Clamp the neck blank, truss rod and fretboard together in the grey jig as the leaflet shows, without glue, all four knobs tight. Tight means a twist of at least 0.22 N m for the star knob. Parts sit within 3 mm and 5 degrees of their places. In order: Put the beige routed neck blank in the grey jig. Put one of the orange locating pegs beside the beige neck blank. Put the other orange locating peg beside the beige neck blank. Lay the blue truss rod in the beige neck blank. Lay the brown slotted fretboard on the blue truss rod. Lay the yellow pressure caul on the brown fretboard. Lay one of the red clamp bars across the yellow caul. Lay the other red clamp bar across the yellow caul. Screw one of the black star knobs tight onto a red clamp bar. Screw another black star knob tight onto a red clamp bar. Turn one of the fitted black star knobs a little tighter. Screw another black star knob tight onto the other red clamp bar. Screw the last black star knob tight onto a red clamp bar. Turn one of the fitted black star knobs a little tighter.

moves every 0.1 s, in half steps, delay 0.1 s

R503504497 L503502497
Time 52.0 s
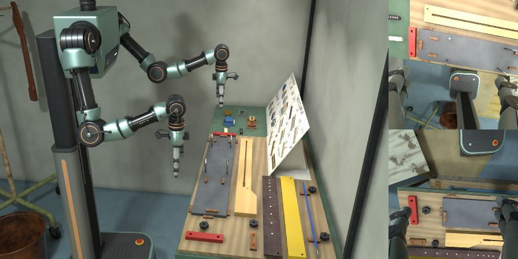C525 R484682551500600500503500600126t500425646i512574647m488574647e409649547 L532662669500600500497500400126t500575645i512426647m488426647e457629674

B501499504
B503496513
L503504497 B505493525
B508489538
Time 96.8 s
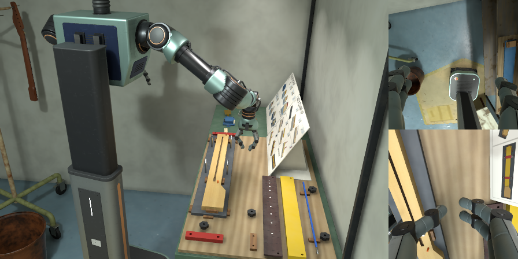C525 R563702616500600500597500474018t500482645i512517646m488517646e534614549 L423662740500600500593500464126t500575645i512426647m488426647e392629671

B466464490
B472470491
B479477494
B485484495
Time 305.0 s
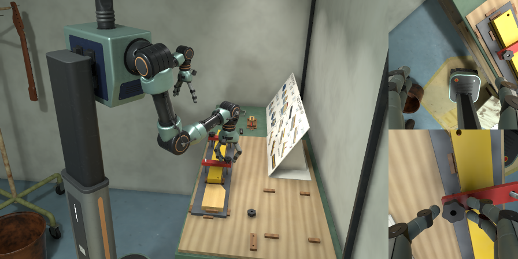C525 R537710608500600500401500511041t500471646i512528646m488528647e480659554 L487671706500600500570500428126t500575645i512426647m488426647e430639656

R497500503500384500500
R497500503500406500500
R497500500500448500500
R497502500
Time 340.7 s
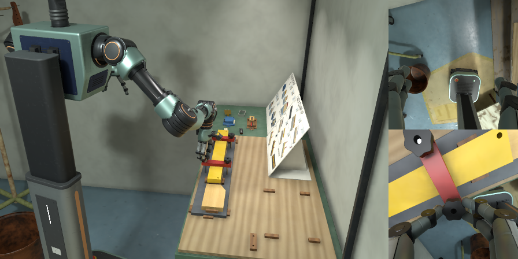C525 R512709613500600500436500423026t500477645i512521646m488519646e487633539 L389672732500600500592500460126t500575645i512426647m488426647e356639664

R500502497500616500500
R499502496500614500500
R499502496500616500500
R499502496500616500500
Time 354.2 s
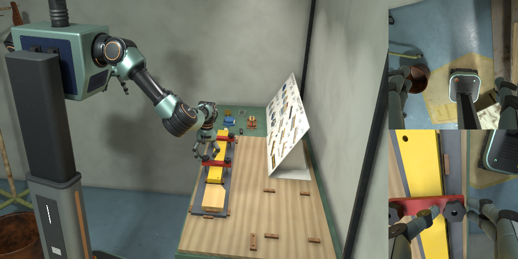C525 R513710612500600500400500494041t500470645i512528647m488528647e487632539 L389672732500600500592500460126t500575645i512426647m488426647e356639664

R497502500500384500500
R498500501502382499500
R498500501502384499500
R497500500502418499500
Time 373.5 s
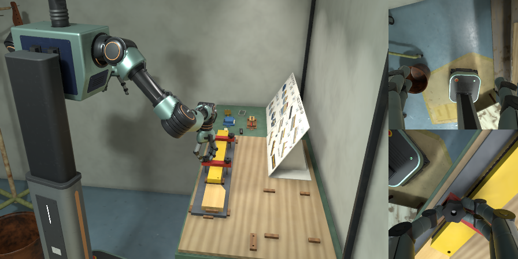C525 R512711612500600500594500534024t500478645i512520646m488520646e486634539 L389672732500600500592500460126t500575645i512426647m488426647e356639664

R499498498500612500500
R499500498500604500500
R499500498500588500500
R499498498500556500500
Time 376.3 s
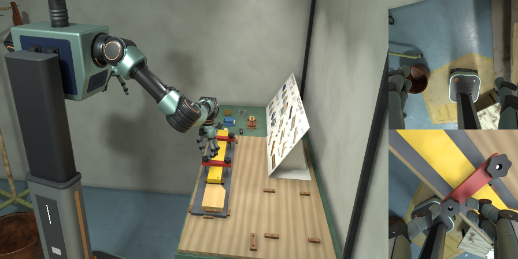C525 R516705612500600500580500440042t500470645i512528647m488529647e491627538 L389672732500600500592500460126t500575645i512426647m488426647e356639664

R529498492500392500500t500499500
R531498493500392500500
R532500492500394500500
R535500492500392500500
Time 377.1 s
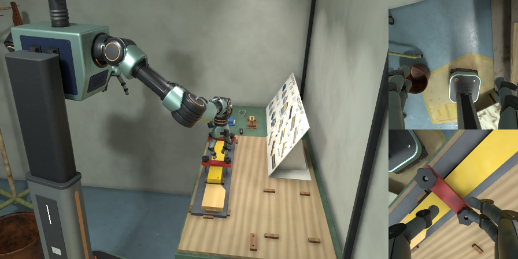C525 R530704609500600500561500579043t500469645i512530647m488530647e495624541 L389672732500600500592500460126t500575645i512426647m488426647e356639664

R528504493499394498500
R525508496500392497500
R519510495500392500500
R513514497500392500500
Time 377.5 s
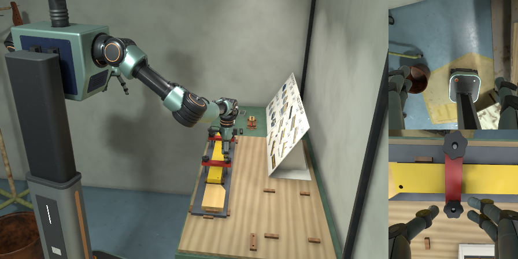C525 R536706608500600500488500599043t500469645i512530647m488530647e495626544 L389672732500600500592500460126t500575645i512426647m488426647e356639664

R507516497500392500500
R503518497502390499500
R502520499500386497500
R499516498499410498500
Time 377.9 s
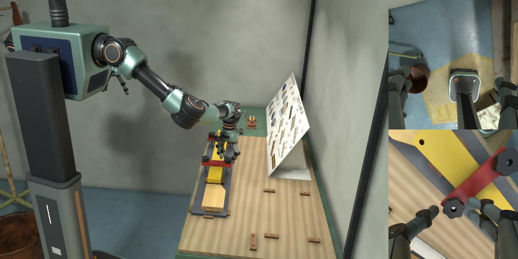C525 R538710608500600500421500561043t500469645i512530647m488530647e494629545 L389672732500600500592500460126t500575645i512426647m488426647e356639664

R497508500500450500500
hold
hold
hold
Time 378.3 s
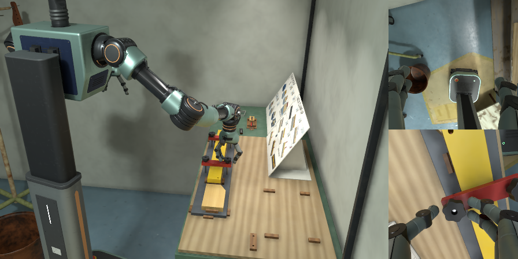C525 R538711608500600500409500542043t500469645i512530646m488530647e493630546 L389672732500600500592500460126t500575645i512426647m488426647e356639664

Rt500505500i500495500m500495500
hold
Ri500495500m500495500
Rt500504500i500495500m500495500
Rt500504500i500495500m500495500
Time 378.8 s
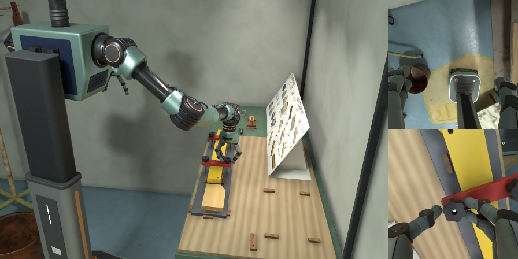C525 R538711608500600500409500542032t500474645i512524646m488524647e493630546 L389672732500600500592500460126t500575645i512426647m488426647e356639664

Rt500504500i500495500m500495500
Rt500504500i500500501m500499500
Rt500504499i500497499m500496499
Rt500515495i500488496m500488496
Rt500525489i500479492m500479492
R496502498500520500500t500528487i500477491m500477491
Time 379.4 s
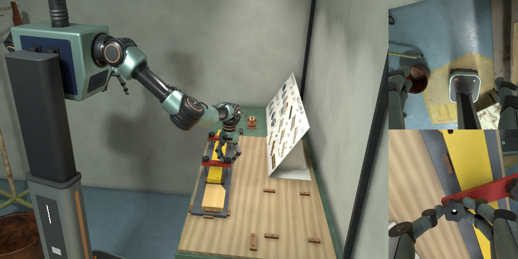C525 R538711608500600500409500542025t500479645i512521646m488521646e493630546 L389672732500600500592500460126t500575645i512426647m488426647e356639664

R496500498500560500500t500528487i500477491m500476491
R496500498500592500500
R496500498500604500500t500528486
R496500498500606500500
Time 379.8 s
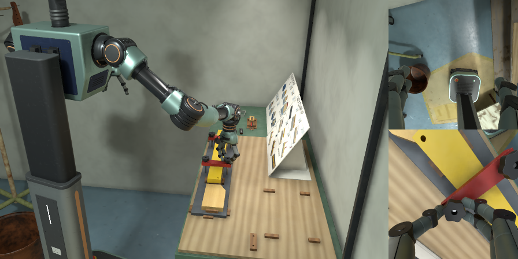C525 R538711608500600500446500584024t500479645i512520646m488520646e493629546 L389672732500600500592500460126t500575645i512426647m488426647e356639664

R496500498500604500500
R496500498500608500500
R496500498500606500500
R496500498500604500500
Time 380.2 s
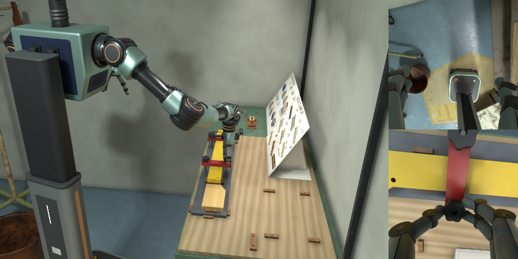C525 R537711608500600500510500599024t500479645i512520646m488520646e493629545 L389672732500600500592500460126t500575645i512426647m488426647e356639664

R496500498500604500500
R496500498500608500500
R496500498500610500500
R497500500500606500500
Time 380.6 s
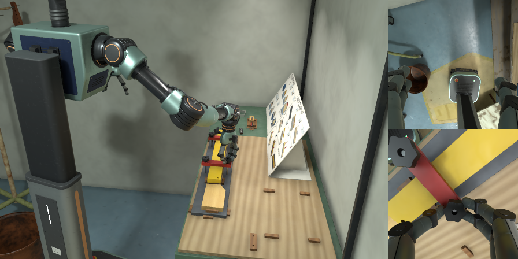C525 R537711608500600501582500557024t500479645i512521646m488521646e493629545 L389672732500600500592500460126t500575645i512426647m488426647e356639664

R497500500498606501500
R497500500500602500500
R497500500500590500500
R497500500500568500500
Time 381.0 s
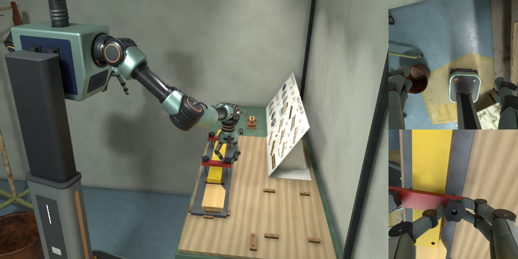C525 R537711608500600500600500490025t500479645i512520646m488521647e493630545 L389672732500600500592500460126t500575645i512426647m488426647e356639664

R497500497500536500500
Rt500527487i500481492m500473489
R495500491500504500500
hold
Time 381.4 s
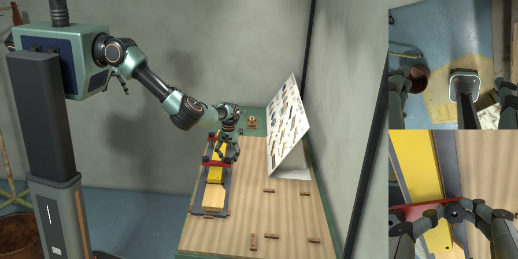C525 R537711609501600501597500475023t500479645i512518646m488523647e493630546 L389672733500600500592500460126t500575645i512426647m488426647e356639664

R495500491498502501500
hold
hold
R495500494500544500500
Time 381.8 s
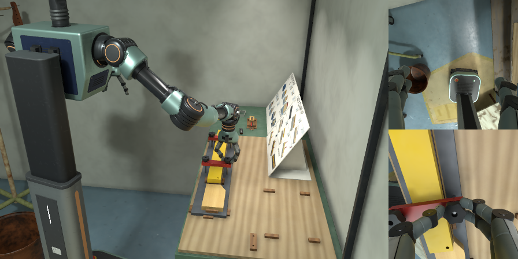C525 R537711609500600500597500475023t500479645i512518646m488523647e493630546 L389672732500600500592500460126t500575645i512426647m488426647e356639664

R495502494500580500500
R495502491498562501500
R493500488498526501500i500487494m500470487
hold
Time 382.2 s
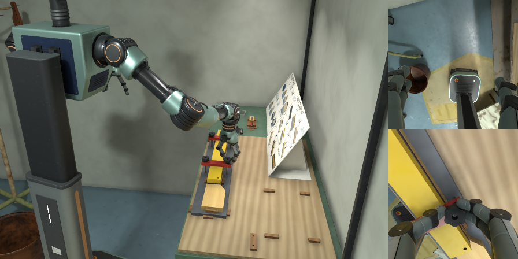C525 R538711610501600500581500441020t500481644i512513645m488524647e493630546 L390672733500600500592500460126t500575645i512426647m488426647e356639664

R489500486i500490496
Rt500520492i500492497m500477492
R489496486t500507498i500497499m500492498
R489490486t500499500i500500499m500501500
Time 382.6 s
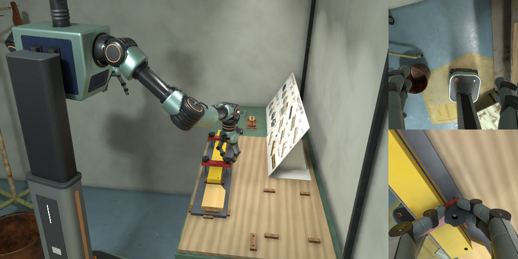C525 R538711610501600501581500441022t500480645i512514646m488524647e493630546 L389672732500600500592500460126t500575645i512426647m488426647e356639664

R487480487t500498500i500501499m500502500
R487468490t500498499i500501499m500503500
R479450494t500498499i500500499m500504500
R466436496t500492500i500510499m500507499
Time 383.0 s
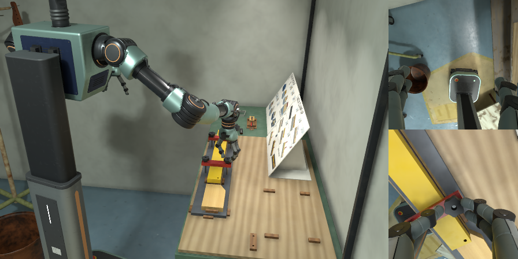C525 R536704608501600500580500440029t500477644i512518645m488527647e496624542 L389671732500600500592500460126t500575645i512426647m488426647e356639664

R442442498t500492501i500512501m500504500
R421458497
R415472497
R422478496
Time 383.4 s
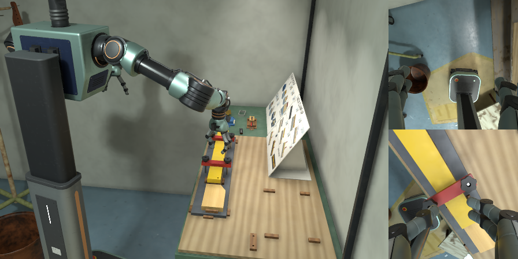C525 R522695608501600500580499440044t500469645i512530646m488531647e503604537 L389672732500600500592500460126t500575645i512426647m488426647e356639664

R429482498t500499500i500501500m500500499
R449488500500500503500e531412539
R476496499i500501500e516456526
hold
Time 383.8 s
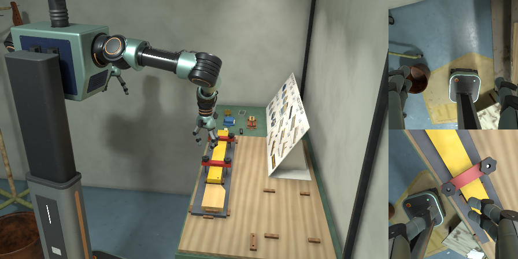C525 R512692608501600500580499440045t500468645i512530646m488531646e509589542 L389672732500600500592500460126t500575645i512426647m488426647e356639664

R499500498
R499500498
hold
hold
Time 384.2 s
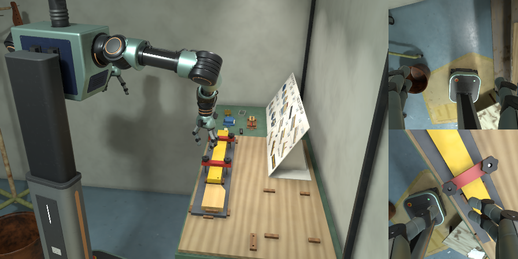C525 R512692608500600500580500440045t500468645i512531646m488531646e509588543 L389671732500600500592500460126t500575645i512426647m488426647e356639664

R497498500 L497500500
R497488500e503480503 L497488500e500484503
R499470498e502462506 L497472500e500468503
R497458497e503448507 L496458498e500456503
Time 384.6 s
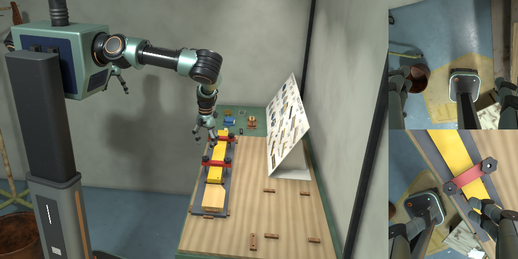C525 R512690608500600500580500440045t500468645i512531646m488531646e509587543 L389669732500600500592500460126t500575645i512426647m488426647e356638664

R496454495e502448506 L496456498e501454502
R496460495e499464496 L496462498e501456502
R497474497e498480494 L497478500e501470502
hold
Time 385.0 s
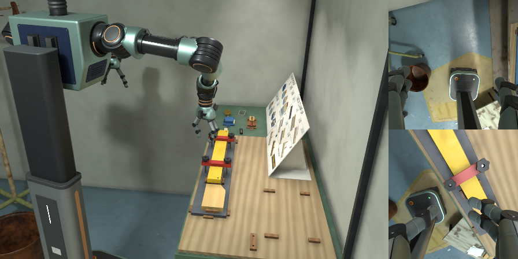C525 R512681608500600500580500440045t500468645i512531646m488531646e509577543 L389661732500600500592500460126t500575645i512426647m488426647e356629664

hold
hold
hold
hold
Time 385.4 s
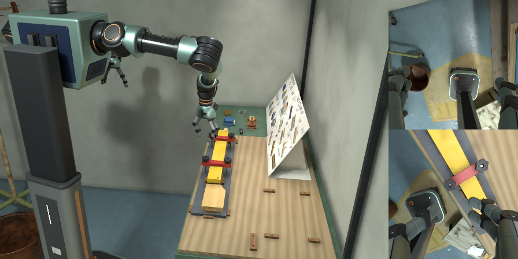C525 R512681608500600500580500440045t500468645i512531646m488531646e509577543 L389661732500600500592500460126t500575645i512426647m488426647e356627664

L497500497
L497500497
hold
hold
hold
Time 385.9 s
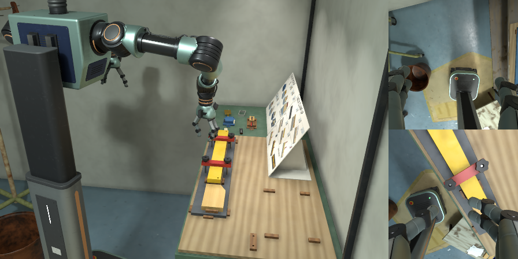C525 R512681608500600500580500440045t500468645i512531646m488531646e509576543 L389660732500600500592500460126t500575645i512426647m488426647e356628664

hold
hold
hold
hold
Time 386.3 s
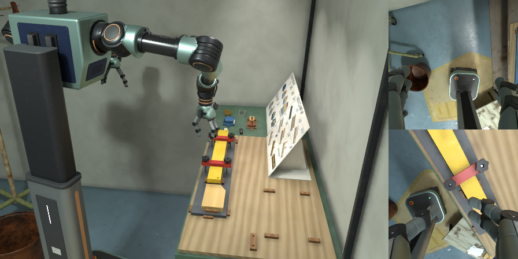C525 R512681608500600500580500440045t500468645i512531646m488531646e509576543 L389660732500600500592500460126t500575645i512426647m488426647e356628664

hold
hold
hold
hold
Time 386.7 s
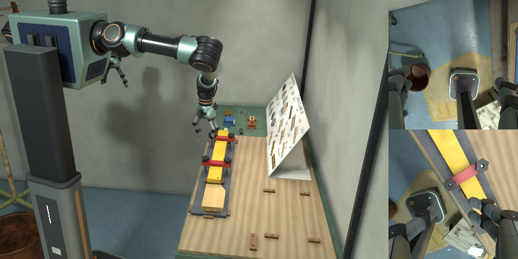C525 R512681608500600500580500440045t500468645i512531646m488531646e509576543 L389660732500600500592500460126t500575645i512426647m488426647e356628664

done
